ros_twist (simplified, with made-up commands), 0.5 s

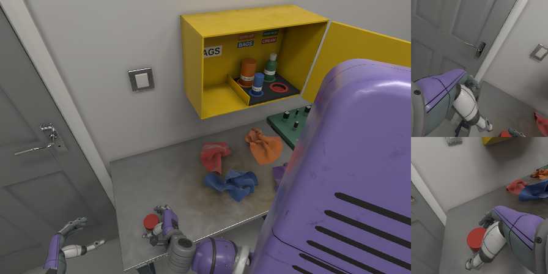R 475 151 46, 47 61 -64, 79 -61 -1, 85, tips 15 -3 124, 21 97 125, 4 97 125, -13 97 122. L 450 316 172, 43 -75 -50, -87 -50 0, 80, tips 15 1 125, 21 -94 125, 4 -94 125, -13 -95 122. Base. Camera 89 118 824, 65 -28 -70, -38 -92 2

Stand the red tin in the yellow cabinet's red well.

right_twist: {linear: {x: 0.000, y: 0.000, z: 0.000}, angular: {x: 0.00, y: 0.00, z: 0.00}}
right_gripper: {position: 0.064}
right_thumb: {thumb_x: 0.000, thumb_y: 0.024, thumb_z: 0.000}
right_index: {index_x: 0.000, index_y: -0.020, index_z: -0.001}
right_middle: {middle_x: 0.000, middle_y: -0.022, middle_z: 0.000}
right_ring: {ring_x: 0.000, ring_y: -0.014, ring_z: 0.000}
left_twist: {linear: {x: 0.000, y: 0.000, z: 0.000}, angular: {x: 0.00, y: 0.00, z: 0.00}}
left_gripper: {position: 0.081}
left_thumb: {thumb_x: 0.000, thumb_y: 0.000, thumb_z: 0.000}
left_index: {index_x: 0.000, index_y: 0.000, index_z: 0.000}
left_middle: {middle_x: 0.000, middle_y: 0.000, middle_z: 0.000}
left_ring: {ring_x: 0.000, ring_y: 0.000, ring_z: 0.000}
cmd_vel: {linear: {x: 0.000, y: 0.000}, angular: {z: 0.000}}
